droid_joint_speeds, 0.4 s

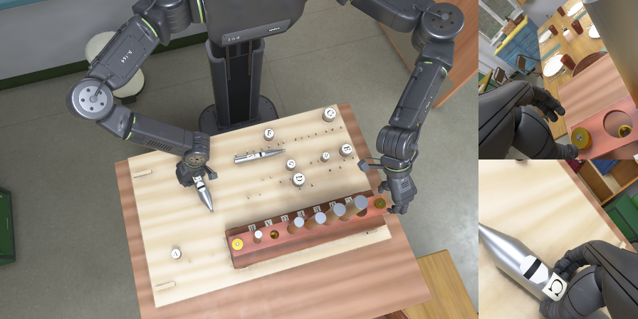R joints 95 53 -133 117 -118 70 -26, 403 -270 33, -5 32 -95, 15 -93 -32, 31, tips 13 17 104, 20 61 105, 5 61 105, -9 35 47, -18 35 43. L joints 96 39 -105 84 61 -61 67, 652 207 202, 0 0 -100, -98 -19 0, 39, tips 12 -13 104, 20 -65 106, 5 -64 105, -9 -34 56, -18 -33 50. Torso joints 874. Base. Camera 753 -219 1133, -32 8 -94, 27 96 -1

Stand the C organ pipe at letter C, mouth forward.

[0.00, 0.00, 0.00, 0.00, 0.00, 0.00, 0.00, 0.79, 0.000, 0.000, 0.000, 0.000, 0.000, 0.000, 0.000, 0.000, 0.000, 0.000, 0.000, 0.000, 0.000, 0.000, 0.000, -0.05, -0.01, -0.01, -0.01, -0.05, 0.02, 0.05, 0.52, 0.000, 0.000, 0.000, 0.000, 0.000, 0.000, 0.000, 0.000, 0.000, 0.000, 0.000, 0.000, 0.000, 0.000, 0.000, 0.000, 0.000, 0.000, 0.000]
